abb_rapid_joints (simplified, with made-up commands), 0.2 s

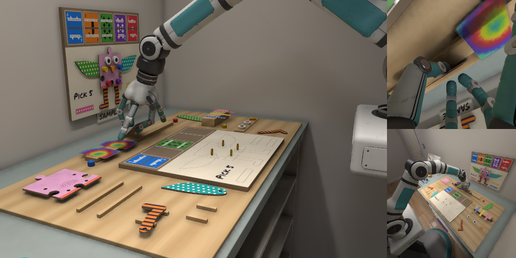R joints -2 44 79 -2 36 6, 781 22 54, 34 -1 -94, 94 -3 34, 22, tips 0 -18 146, 111 -36 131, 12 16 146, -12 16 146, -111 -36 130. Torso joints 642. Base. Camera 171 903 336, 40 -88 -27, -91 -42 0
MoveAbsJ [-2.1,44.4,79.3,-2.1,36.3,5.6], v10, fine, tool0;
g_MoveTo 22.3;
Set_thumb [0.0,-18.1,145.6];
Set_index [111.0,-36.2,130.6];
Set_middle [11.6,15.6,145.8];
Set_ring [-11.7,16.0,145.9];
Set_little [-111.1,-36.2,130.0];
Set_torso [642.4];
Set_base [0.0,0.0,0.0];

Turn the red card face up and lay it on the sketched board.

MoveAbsJ [-2.4,41.6,84.1,-3.7,30.3,7.1], v100, fine, tool0;
g_MoveTo 16.5;
Set_thumb [0.0,-15.0,146.2];
Set_index [112.6,-36.5,128.8];
Set_middle [10.3,13.8,146.4];
Set_ring [-10.2,14.0,146.4];
Set_little [-111.9,-36.3,129.0];
Set_base [0.1,0.0,0.0];
